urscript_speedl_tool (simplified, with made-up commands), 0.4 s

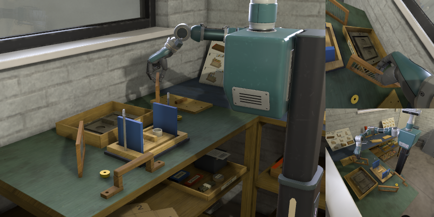R -27 443 1652, -1 100 1, -100 -1 0, 7, tips 15 35 124, 23 57 125, 6 57 125, -10 43 56, -22 41 51. Base. Camera 1486, 0 33 94, 100 1 0

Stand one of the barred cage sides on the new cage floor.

speedl(in_tool([0.207, 0.075, -0.011, 0.01, 0.01, 0.62]), a=5)
rq_move(255)
set_thumb([0.000, 0.000, 0.000])
set_index([0.000, 0.000, 0.000])
set_middle([0.000, 0.000, 0.000])
set_ring([0.000, 0.000, 0.000])
set_little([0.000, 0.000, 0.000])
set_base([0.000, 0.000, 0.000])
